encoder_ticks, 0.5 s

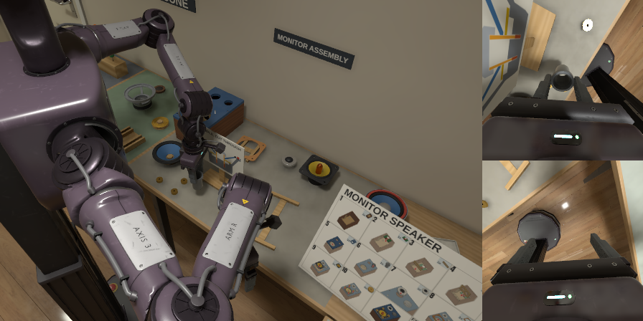R joints 108 83 -128 133 -74 -12 138, 302 -312 192, 0 0 -100, 0 -100 0, 110. L joints 83 27 -113 113 -68 -16 -51, 344 77 120, 0 0 -100, -72 -70 0, 45. Torso joints 871. Base. Camera 111 -673 979, 33 62 -71, 89 -45 2
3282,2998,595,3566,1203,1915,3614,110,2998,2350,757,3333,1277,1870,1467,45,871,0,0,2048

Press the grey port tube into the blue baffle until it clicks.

3286,2997,597,3570,1198,1917,3620,110,3234,2539,723,3562,1241,2006,1485,35,869,0,0,2048
